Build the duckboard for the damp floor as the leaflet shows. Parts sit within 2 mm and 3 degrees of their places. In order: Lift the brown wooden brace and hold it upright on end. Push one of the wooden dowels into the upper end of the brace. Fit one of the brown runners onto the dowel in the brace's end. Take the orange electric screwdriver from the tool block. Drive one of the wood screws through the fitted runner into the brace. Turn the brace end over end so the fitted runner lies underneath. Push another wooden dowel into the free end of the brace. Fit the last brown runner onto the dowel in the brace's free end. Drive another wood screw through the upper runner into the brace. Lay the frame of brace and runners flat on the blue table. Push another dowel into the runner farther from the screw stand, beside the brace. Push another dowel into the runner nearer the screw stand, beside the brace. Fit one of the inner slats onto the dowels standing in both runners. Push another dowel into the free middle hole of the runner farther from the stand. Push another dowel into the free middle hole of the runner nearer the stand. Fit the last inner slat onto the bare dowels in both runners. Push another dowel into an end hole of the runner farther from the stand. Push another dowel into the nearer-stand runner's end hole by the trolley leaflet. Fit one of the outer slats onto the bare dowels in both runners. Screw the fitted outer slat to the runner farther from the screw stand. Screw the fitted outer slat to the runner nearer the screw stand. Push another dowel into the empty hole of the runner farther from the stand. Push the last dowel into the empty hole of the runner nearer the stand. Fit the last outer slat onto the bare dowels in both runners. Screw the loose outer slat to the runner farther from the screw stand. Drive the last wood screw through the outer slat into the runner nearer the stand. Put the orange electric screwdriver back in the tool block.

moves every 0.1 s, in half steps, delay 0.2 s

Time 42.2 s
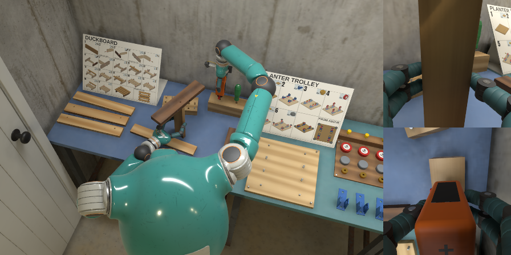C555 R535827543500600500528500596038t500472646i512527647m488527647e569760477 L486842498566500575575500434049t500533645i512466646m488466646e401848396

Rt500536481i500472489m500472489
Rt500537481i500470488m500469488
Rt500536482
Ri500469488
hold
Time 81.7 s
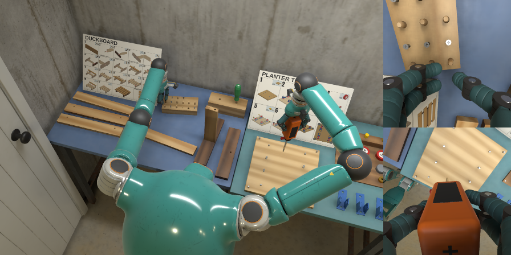C555 R595779446500600498596500528035t500475644i512527647m488527646e621733379 L464850538500600501476501403012t500515645i512486647m488486647e448795465

L500538493
L501528497500502500500
L499518498
L500506500
hold
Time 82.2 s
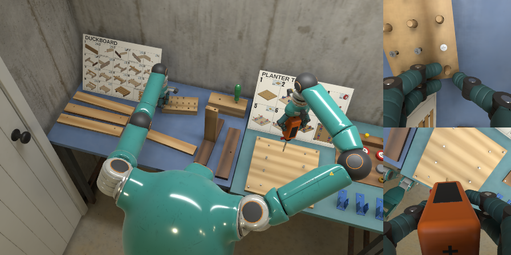C555 R595779446500600498596500528035t500475644i512527647m488527646e621733379 L464857537500600500473500404012t500515645i512486647m488486647e448799464

Lt500497500i500504500m500504500
Lt500496500i500505500m500505500
Lt500496500i500505500m500505500
Lt500496500i500505500m500505500
Lt500496500i500505500m500505500
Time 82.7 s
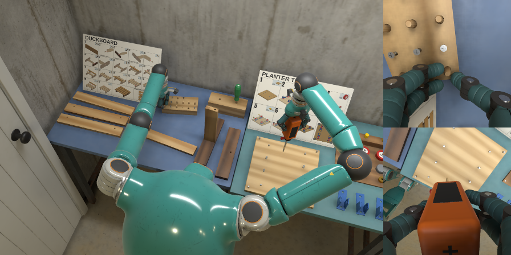C555 R595779446500600498596500528035t500475644i512527647m488527646e621733379 L464857537500600500473500404004t500511645i512490647m488490647e448799464

Lt500500501i500501500m500503500
Lt500498499i500503498m500502499
Lt500494497i500505497m500503498
hold
Lt500494498i500506498m500503499
